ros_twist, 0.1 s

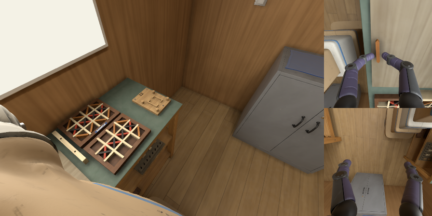R 263 -375 343, 0 0 -100, 0 100 0, 126, tips 0 -74 146, 0 74 147. L -125 352 52, 0 0 -100, -1 100 0, 17, tips 0 17 146, 0 -17 146. Base. Head 31 49. Camera 79 41 691, 56 34 -75, 52 -85 0

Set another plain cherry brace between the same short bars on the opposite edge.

right_twist: {linear: {x: 0.000, y: 0.000, z: 0.000}, angular: {x: 0.00, y: 0.00, z: 0.00}}
right_gripper: {position: 0.126}
right_thumb: {thumb_x: 0.000, thumb_y: 0.000, thumb_z: 0.000}
right_index: {index_x: 0.000, index_y: 0.000, index_z: 0.000}
left_twist: {linear: {x: 0.000, y: 0.000, z: 0.000}, angular: {x: 0.00, y: 0.00, z: 0.00}}
left_gripper: {position: 0.017}
left_thumb: {thumb_x: 0.000, thumb_y: 0.000, thumb_z: 0.000}
left_index: {index_x: 0.000, index_y: 0.000, index_z: 0.000}
cmd_vel: {linear: {x: 0.000, y: 0.000}, angular: {z: 0.00}}
head: {pan: 0.00, tilt: 0.00}
